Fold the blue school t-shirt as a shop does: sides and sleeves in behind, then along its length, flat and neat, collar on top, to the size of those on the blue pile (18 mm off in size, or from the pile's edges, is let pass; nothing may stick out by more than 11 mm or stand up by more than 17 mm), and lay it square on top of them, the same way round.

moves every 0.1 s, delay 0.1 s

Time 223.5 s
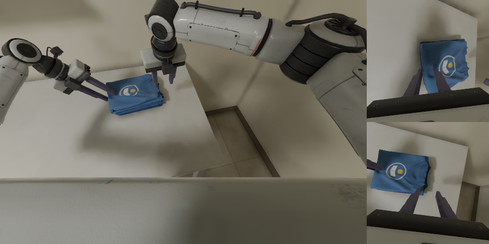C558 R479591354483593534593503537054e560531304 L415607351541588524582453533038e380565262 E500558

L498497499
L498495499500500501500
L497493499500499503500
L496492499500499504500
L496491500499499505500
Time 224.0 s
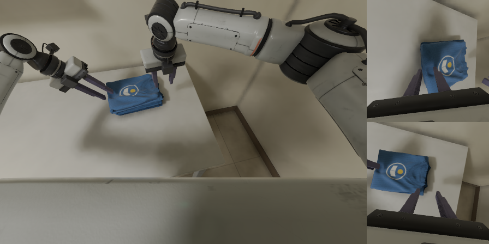C558 R479591354483593534593503537054e560531304 L414604351537590524584456533038e380564262 E500558

L497489501499500506500
L498488502500500506500
L500488502500499506500
L501488503499499506500
L503488504499500506500
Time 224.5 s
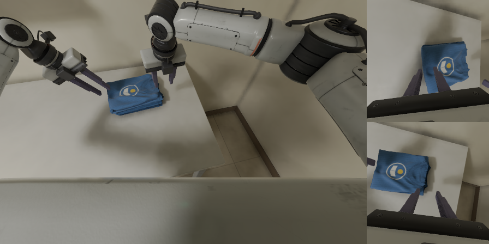C558 R479591354483593534593503537054e561531304 L413598351527593524587466535038e380561266 E500558

L504488506500500506500
L505487507500499507500
L506488507499499506500
L507489507499500505500
L507490507500500505500
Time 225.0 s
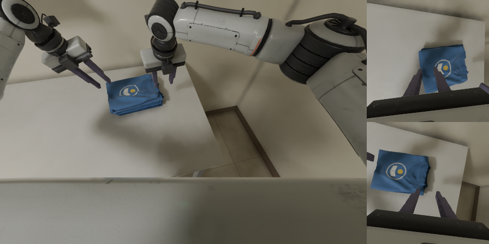C558 R479591354483593534593503537054e560531304 L416591355515596522591478536038e385557275 E500558

L507491507500499505500
L506493506500499504500
L503497504
L501499501
hold
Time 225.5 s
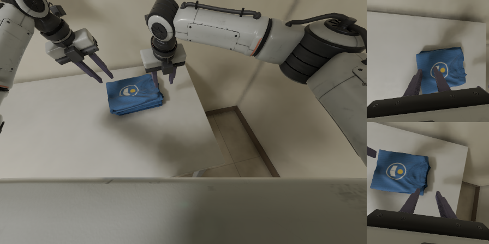C558 R479591354483593534593503537054e560531304 L418588358509597522591483537038e389555279 E500558

hold
R497500499500500500494 L506501504500500501494
R494500499500500500488 L511501508500500501488
R492501499 L514500510501500501500
R492501500500500500482 L514500510501500502482
R491501499 L516501511501500502500
